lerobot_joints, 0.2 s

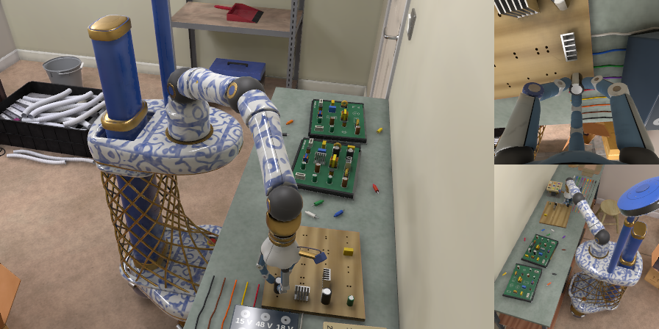R joints 38 66 -35 52 34 69 60, 446 -491 69, 0 0 -100, -59 -81 0, 19, tips 0 -18 146, 16 9 146, -14 8 146. Torso joints 539. Base. Camera 517 -1170 940, -17 78 -61, 98 22 0
{"j1.pos": 37.6, "j2.pos": 66.5, "j3.pos": -34.6, "j4.pos": 52.2, "j5.pos": 33.6, "j6.pos": 69.4, "j7.pos": 59.8, "grip.pos": 13, "thumb_x.pos": 0.0, "thumb_y.pos": -17.9, "thumb_z.pos": 146.1, "index_x.pos": 15.8, "index_y.pos": 8.9, "index_z.pos": 146.0, "middle_x.pos": -14.1, "middle_y.pos": 8.2, "middle_z.pos": 146.3, "t1.pos": 538.7, "forward.pos": 0.0, "left.pos": 0.0, "turn_left.pos": 0.0}

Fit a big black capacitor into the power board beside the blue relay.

{"j1.pos": 37.5, "j2.pos": 64.5, "j3.pos": -35.0, "j4.pos": 51.5, "j5.pos": 32.9, "j6.pos": 71.9, "j7.pos": 60.3, "grip.pos": 3, "thumb_x.pos": 0.0, "thumb_y.pos": -10.3, "thumb_z.pos": 142.7, "index_x.pos": 5.8, "index_y.pos": 3.3, "index_z.pos": 141.6, "middle_x.pos": -4.2, "middle_y.pos": 2.6, "middle_z.pos": 140.9, "t1.pos": 538.7, "forward.pos": 0.0, "left.pos": 0.2, "turn_left.pos": 0.0}
